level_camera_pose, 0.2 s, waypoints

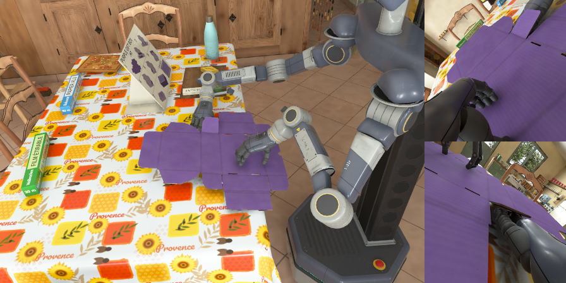R -94 871 1143, -7 94 -33, -18 -33 -93, 29, tips 56 104 75, 26 143 98, 5 154 102, -17 145 98, -39 120 89. L 78 816 903, -14 99 0, 98 14 -15, 63, tips 15 -7 124, 21 -85 125, 4 -85 124, -12 -86 122, -27 -88 109. Base. Camera 1593, -5 62 78, 100 8 0
R477718536493594467482467407029t500500500i500500500m500500500r500500500l500500500 L519704476486599500598514485063t500500500i500500500m500500500r500500500l500500500 B500500500

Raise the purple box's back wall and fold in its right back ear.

R478717535494594467483467407030t501500501i500501500m500499501l500502497 L519706475508600499599492486065t501501501i500499500m500499501
